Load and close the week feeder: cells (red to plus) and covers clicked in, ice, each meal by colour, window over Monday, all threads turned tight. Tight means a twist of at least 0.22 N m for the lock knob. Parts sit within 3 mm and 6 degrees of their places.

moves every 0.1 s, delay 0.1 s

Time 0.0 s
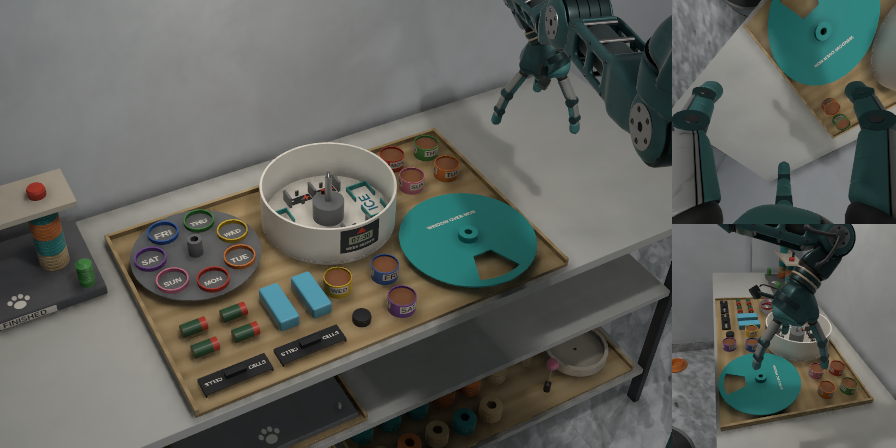C542 R593766627500600500425500566148t500416653i573542653m427542653e590689576

hold
R499500500
R494501500500498500500
R485503501501494501500
R474505501501490501500
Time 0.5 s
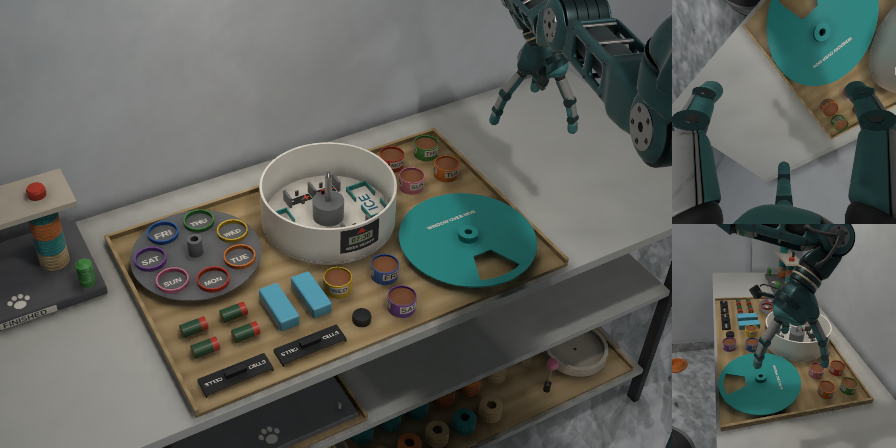C542 R590767627499600501422499563148t500416653i573542653m427542653e589689576

R463507499501487501500
R453509497502483502500
R443510495503479502500
R435511491503476502500e463516484
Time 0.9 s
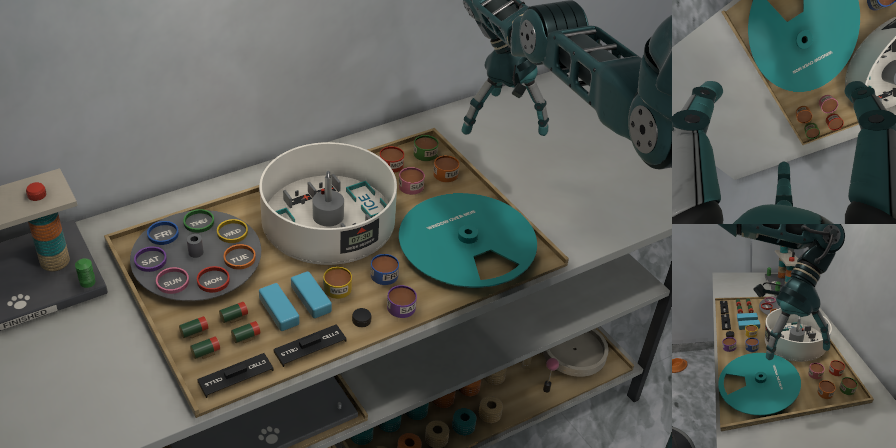C542 R571770626497600503409496542148t500416653i573542653m427542653e577692572

R428513485502473503500e462525478
R423513478502470503500e460523475
R418513471503468502500e459521469
R414514462503465502500e458521462
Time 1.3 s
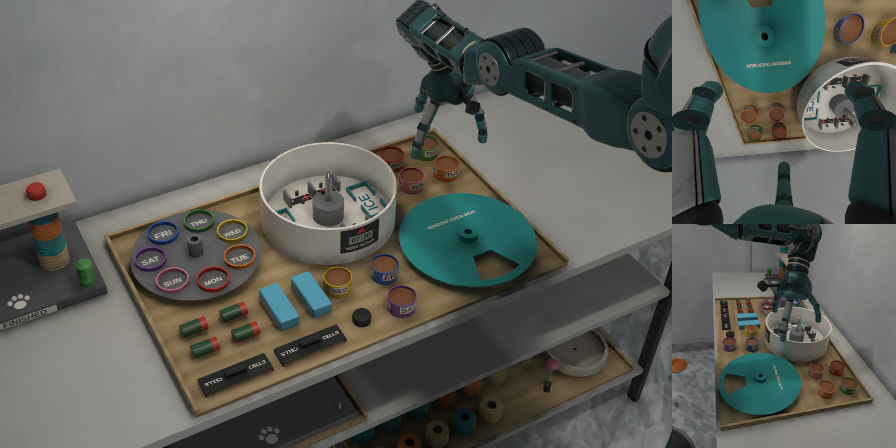C542 R537776617492600503400492498148t500416653i573542653m427542653e560702561

R413514452503463502500e461522457
R416514442504462502500
R420514433504461501500
R425513425504460500500
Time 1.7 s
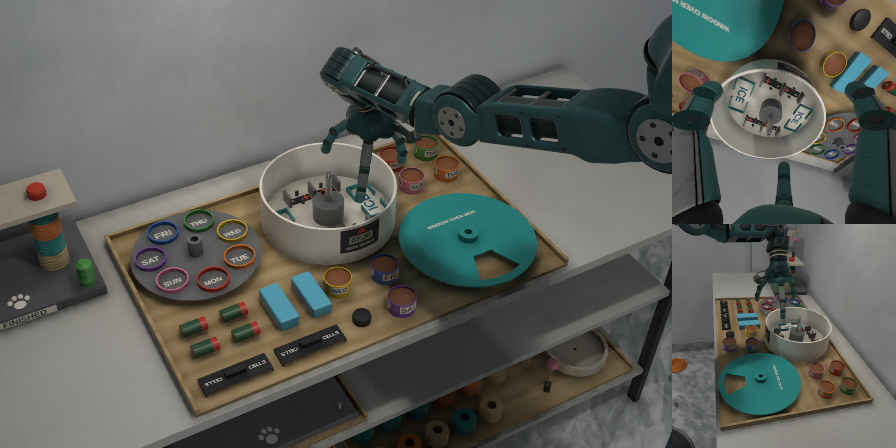C542 R501782593489599503418492444148t500416653i573542653m427542653e544713541

R432511420504460500500
R441510415505461500500
R450509413505462500500
R459508412505463500500
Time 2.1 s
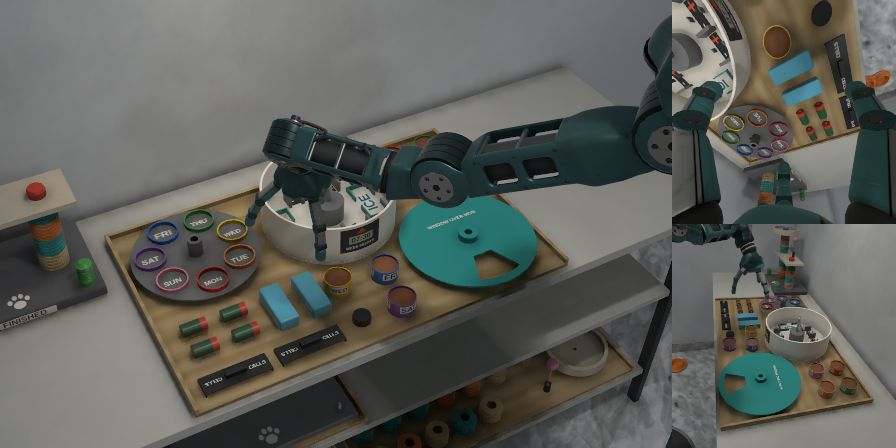C542 R476786561489599503457498410148t500416653i573542653m427542653e537720522

R467507413506464500500
R476505416507466500500
R483504420506469500500
R489503427506472500500
